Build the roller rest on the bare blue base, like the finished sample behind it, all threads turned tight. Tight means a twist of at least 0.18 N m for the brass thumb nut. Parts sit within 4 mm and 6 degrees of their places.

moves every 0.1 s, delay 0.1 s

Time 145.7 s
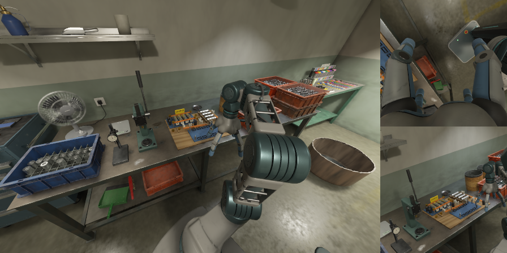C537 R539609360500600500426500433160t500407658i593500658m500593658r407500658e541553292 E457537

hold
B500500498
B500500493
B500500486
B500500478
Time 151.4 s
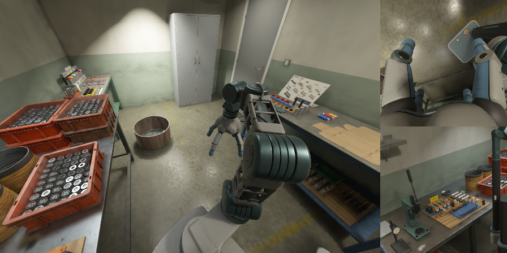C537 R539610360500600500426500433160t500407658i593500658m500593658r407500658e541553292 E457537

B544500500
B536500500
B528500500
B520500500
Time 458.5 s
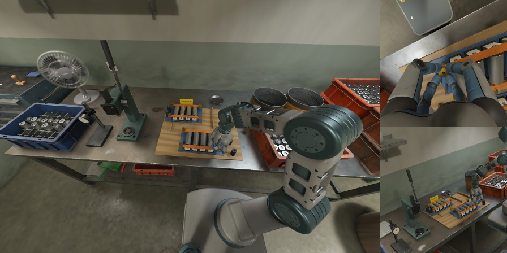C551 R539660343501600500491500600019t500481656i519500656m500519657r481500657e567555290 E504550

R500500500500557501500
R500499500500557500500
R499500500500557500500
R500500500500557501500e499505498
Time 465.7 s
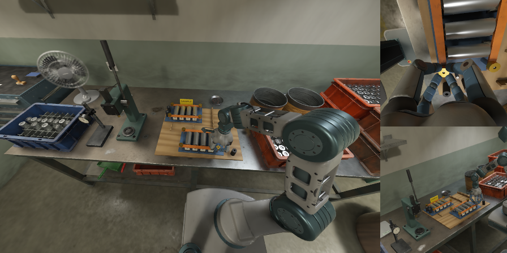C550 R539660343500600500594499535018t500482657i519500657m500519658r482500657e567556290 E504550

R500500501500561501500
R500500500500561501500
R500500500500560500500
R500500500500556500500
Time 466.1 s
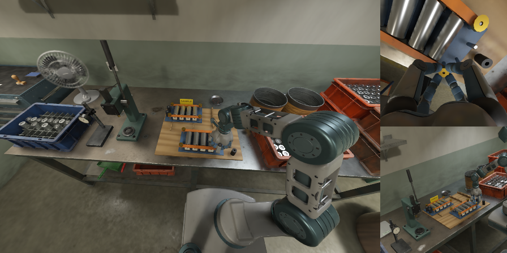C551 R539660343500600500586500449018t500482657i519500657m500519658r482500657e567557288 E504550

R500500500500536500500
hold
R500500500500502500500
hold
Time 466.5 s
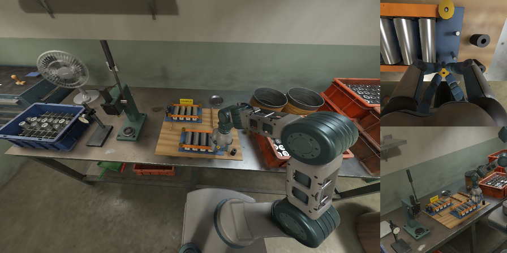C551 R539660343500600500565500424018t500482657i519500657m500519658r482500657e567557288 E504550

hold
R501500500500499500500t500511495i483500492m500482491r516500492
R501500501500498500500t500504498i494500497m500494497r505500497
R501500501500497500500t500499500i501500500m500501500r499500500
R501500501501493500500t500497500i503500500m500503500r497500500
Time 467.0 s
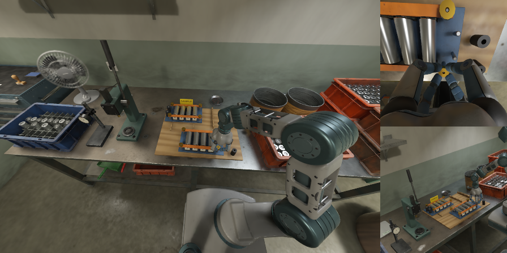C551 R539660343500600500567500426020t500481657i519500657m500520658r481500657e567557289 E504550

R501500500501474500500t500495500i505500500m500505500r496500500
R500500500500453500500t500494500i506500500m500505500r495500500e500500500
R500500500499442500500t500496500i504500500m500504500
R500500499500439500500
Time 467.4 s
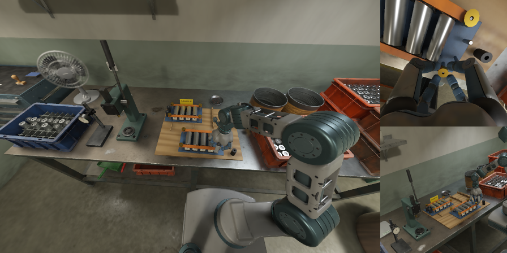C551 R539660343500600500594500465030t500475657i524500657m500525658r476500657e567557288 E504550

R500500500500439500500r499500500
R500500500500440499500
R500500500500440499500e499500501
R500500500500439500500
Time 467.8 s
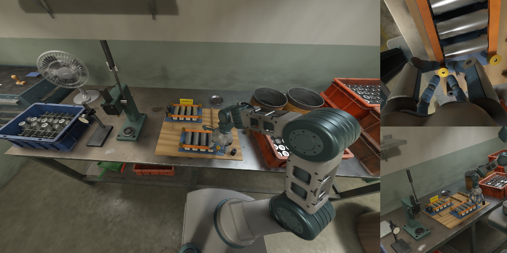C551 R539660343500600500580499560032t500475657i525500657m500526658r474500657e567556289 E504550

R500500500500439500500
R500500501500440500500
R499500500500440499500
R500500500500440499500
